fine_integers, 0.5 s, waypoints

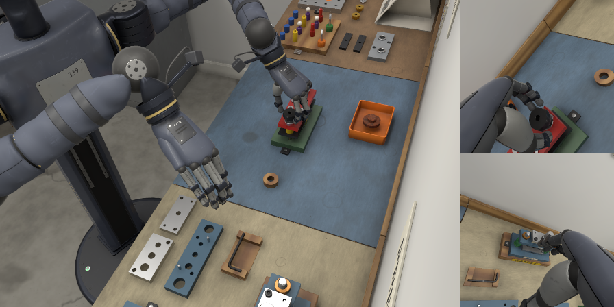R 573 37 313, 0 0 -100, 100 0 0, 96, tips 15 -12 123, 21 106 124, 4 106 125, -13 107 122, -28 104 102. L 441 412 118, 0 0 -100, -100 -4 0, 41, tips 16 -19 125, 24 -75 125, 6 -74 126, -10 -40 64, -22 -40 56. Camera 1002 -218 915, -54 40 -74, 68 73 -10
57253,3709,31274,22209,22217,-1,9600,1493,-1202,12307,2112,10563,12425,394,10632,12533,-1255,10667,12163,-2816,10435,10224,44136,41238,11761,22666,-21705,-50,4076,1564,-1876,12470,2370,-7460,12545,604,-7445,12561,-1026,-4031,6362,-2219,-3991,5640

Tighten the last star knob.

57304,3686,31229,22213,22217,6,9600,1492,-1200,12307,2112,10562,12425,393,10631,12533,-1256,10666,12164,-2816,10434,10224,44246,41269,11764,30241,-8384,-54,4035,1548,-1891,12470,2368,-7467,12543,602,-7439,12567,-1025,-4031,6631,-2087,-4003,5887
